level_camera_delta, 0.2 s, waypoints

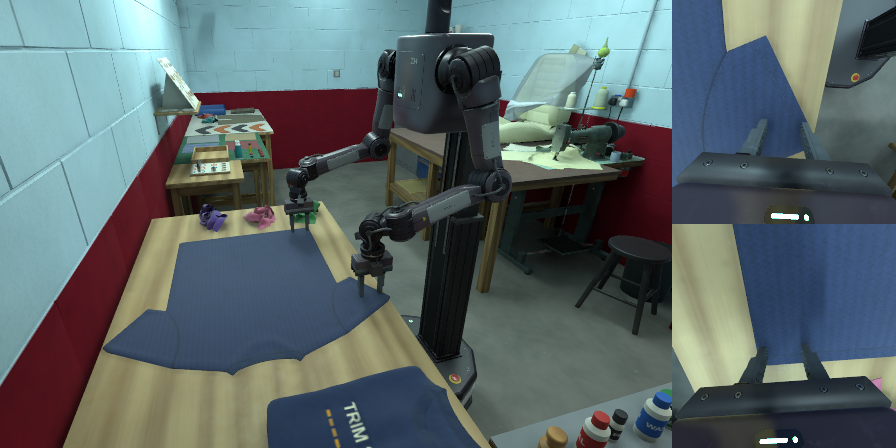R -145 645 1347, 0 100 0, -96 0 -28, 47. L 102 644 916, 0 100 0, 96 0 28, 47. Base. Camera 1463, 0 42 91, 100 0 0

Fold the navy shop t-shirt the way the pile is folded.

R499501500 L499502500 B500500500
